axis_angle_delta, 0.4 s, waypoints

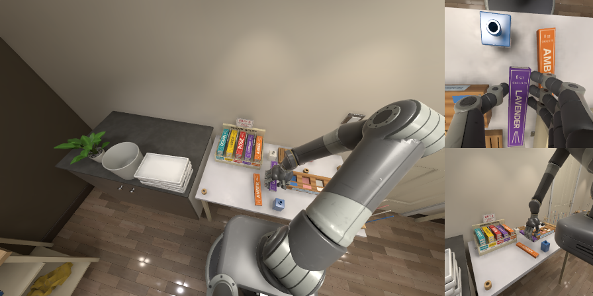R 458 -52 88, -5 7 -100, 2 100 7, 38, tips 0 -31 175, 30 30 178, 0 30 178, -30 29 178. Base. Camera 13 173 950, 59 14 -79, 22 -97 0

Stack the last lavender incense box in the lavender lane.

position: 7.8 8.5 8.7; rotation: 0.38 -0.04 0.92 1.0; gripper: 2.3; thumb: 0.0 0.6 -0.2; index: 0.0 -0.4 -0.1; middle: 0.0 -0.4 -0.1; ring: 0.0 -0.5 -0.1
base: 0.0 0.0 0.0
